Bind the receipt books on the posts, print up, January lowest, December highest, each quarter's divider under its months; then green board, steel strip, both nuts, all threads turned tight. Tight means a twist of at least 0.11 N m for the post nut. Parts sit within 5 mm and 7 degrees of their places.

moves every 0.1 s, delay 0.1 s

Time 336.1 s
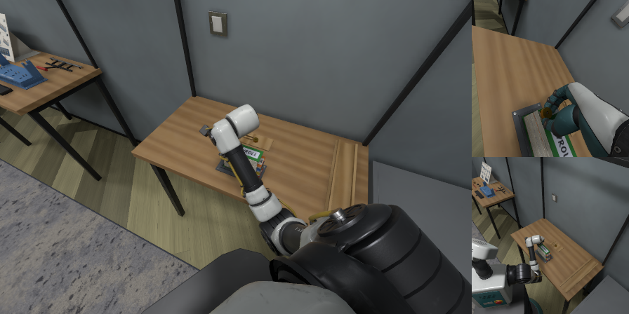C550 R497630373499600500491500600017t514530624i524563625m506561624r490542556l478542551e523628287 E466549

R499500498500558498500t502508498i499495499r500501500
R498500498500548498500t501504499i500498499
R499500498500529499500t500499500i501500500m500500499r500499500
R500500499500499499500t500498500i500502500m500502500r500499500
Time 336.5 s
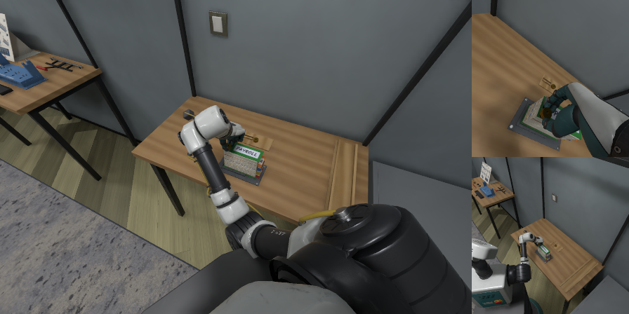C550 R497630373500600500558500582018t514530624i524563625m507562625r490543556l478542551e508623287 E466549

R500500499499468499500t501496500i500505500m500504500
R499501499499448500500t501496500m500505500
R500501499500442500500m500503500
R499500499500443500500m500503500r500500503l500499504
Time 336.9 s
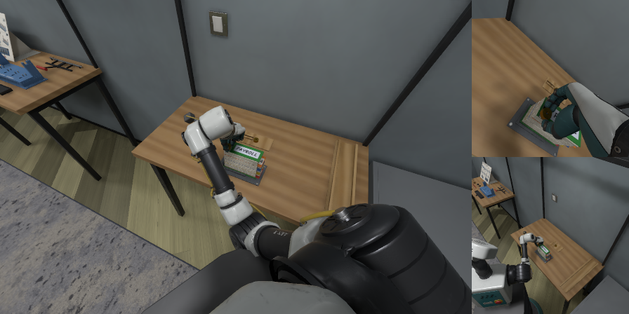C550 R498630373500600500517500599026t514526624i524568625m506565624r490542556l478542551e520627287 E466549

R498500499500445500500m500503501
R498500499500446500500r500500503l500499504
R498501498499447501500r500500503l501498503
R499500498499446501500t501500500r500500503l501499503
